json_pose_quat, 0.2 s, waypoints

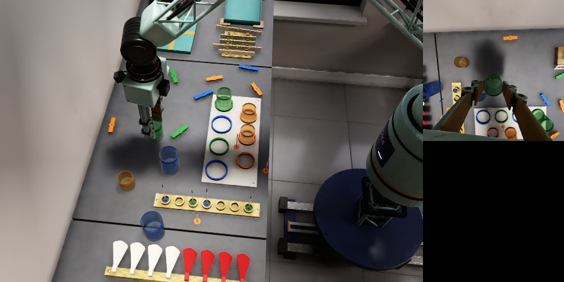R 901 100 979, 2 0 -100, -17 -99 0, 55. Base. Camera 650 799 1979, 5 -55 -84, -99 -10 0
{"arm": {"position": [0.901, 0.100, 0.979], "rotation": [0.000, 0.996, -0.086, 0.012], "gripper": 0.055}, "base": [0.000, 0.000, 0.000]}

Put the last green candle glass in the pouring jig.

{"arm": {"position": [0.803, 0.083, 0.979], "rotation": [0.002, 0.996, -0.086, 0.002], "gripper": 0.050}}
